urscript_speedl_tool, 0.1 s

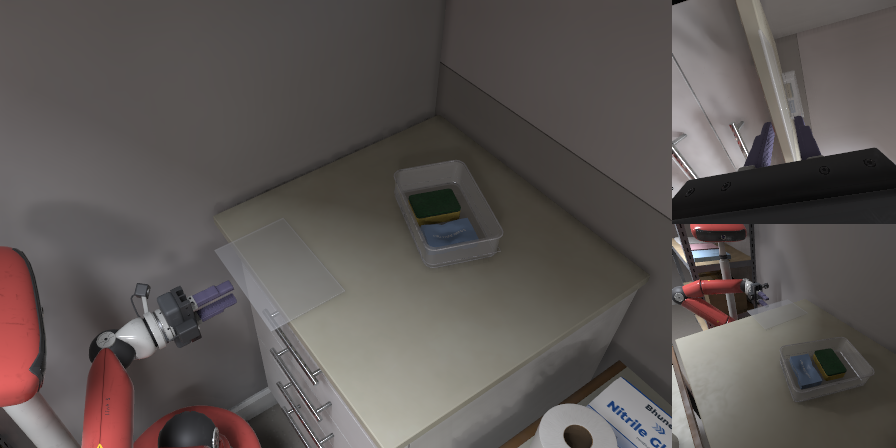R -231 933 715, 84 0 54, 0 -100 0, 30. Camera 1830, -2 72 69, 100 3 0

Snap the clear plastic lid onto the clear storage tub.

speedl(in_tool([0.002, 0.001, 0.064, 0.00, 0.00, 0.00]), a=5)
rq_move(186)
